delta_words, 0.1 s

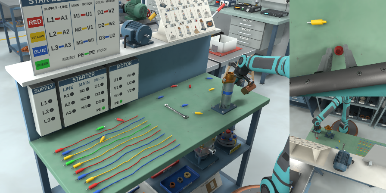R 522 777 1517, -28 90 33, 76 0 65, 27. Base. Camera 811, 1 48 87, 100 -2 0

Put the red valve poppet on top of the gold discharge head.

R down 4 B500500500
